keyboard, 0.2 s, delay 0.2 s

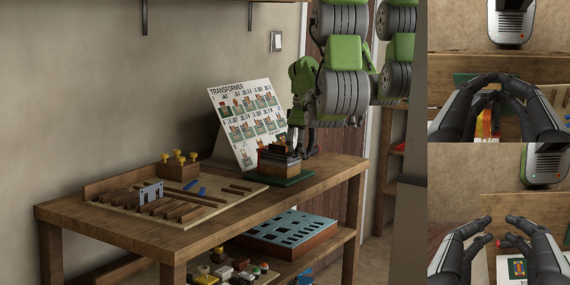R 503 401 2105, 0 100 0, -60 0 -80, 22, tips 18 -19 147, 18 19 147, -18 19 147, -18 -19 146. L 272 439 1780, 0 100 0, -60 0 -80, 0, tips 19 5 146, 18 -8 147, -18 -6 147, -18 6 147. Base. Camera 536, 0 22 97, 100 -2 0

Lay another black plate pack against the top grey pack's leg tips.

L> a4 w3 middle 0 -1 0 ring 0 1 0
